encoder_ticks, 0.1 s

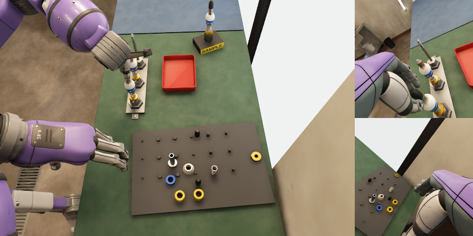R joints 135 30 -65 118 -96 111 -97, 418 -46 381, 0 0 -100, 100 0 0, 96, tips 15 -12 123, 21 106 124, 4 106 125, -13 107 122. L joints 142 49 -119 106 86 -110 149, 470 315 189, 1 0 -100, 16 -99 0, 23, tips 15 -28 125, 24 -66 126, 6 -66 125, -10 -40 66. Torso joints 437. Base. Camera 560 -245 806, 6 51 -86, 98 -17 -4
3588,2390,1309,3387,955,3310,947,96,15,-12,123,21,106,124,4,106,125,-13,107,122,3665,2603,690,3250,3025,802,3744,23,15,-28,125,24,-66,126,6,-66,125,-10,-40,66,437,0,0,2048

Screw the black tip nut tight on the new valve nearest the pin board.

3588,2390,1309,3387,955,3310,947,96,15,-12,123,21,106,124,4,106,125,-13,107,122,3665,2604,690,3251,3024,802,3743,13,15,-33,124,24,-59,126,6,-60,125,-10,-40,65,437,0,0,2048
